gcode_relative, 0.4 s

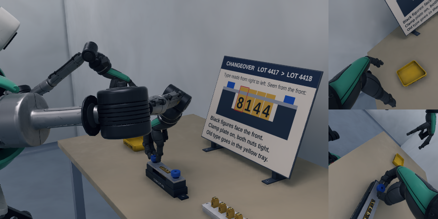R 498 -86 69, 1 0 -100, -6 100 0, 18, tips 15 30 124, 23 64 125, 5 62 125, -10 42 56, -22 41 51. L 542 251 158, 0 0 -100, -100 0 0, 96, tips 15 12 123, 23 -106 124, 6 -106 125, -10 -40 66, -21 -39 60. Base. Camera 11 -1055 511, 46 85 -27, 87 -48 -4

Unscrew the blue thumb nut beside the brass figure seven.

T1 G91 G1 X1.0 Y1.1 Z0.1 A-0.7 B0.1 C50.8 S2.6
T1 M100 (thumb) -1.3 0.1 -1.2
